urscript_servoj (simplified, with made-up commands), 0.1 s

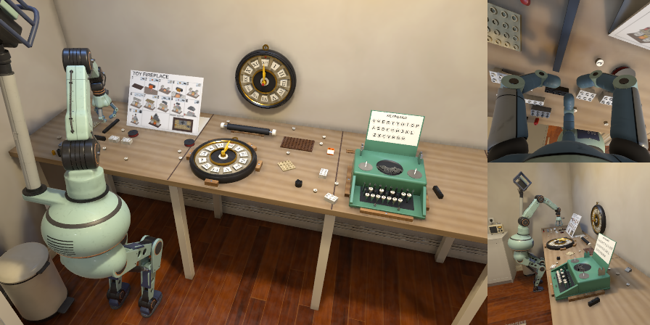R joints -27 29 89 -6 52 135, 464 247 859, 0 0 -100, -25 -97 0, 28, tips 0 -22 133, 19 11 132, -19 11 132. Torso joints 182. Base. Camera -989 -930 1858, 77 23 -60, 27 -96 -2
servoj([-0.4791, 0.5119, 1.5595, -0.1129, 0.9061, 2.3643])
rq_move(205)
set_thumb([0.000, -0.022, 0.133])
set_index([0.019, 0.011, 0.132])
set_middle([-0.019, 0.011, 0.132])
set_torso([0.182])
set_base([0.000, 0.000, 0.0000])

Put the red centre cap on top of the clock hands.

servoj([-0.5120, 0.6617, 1.2960, -0.1054, 1.0147, 2.2687])
rq_move(206)
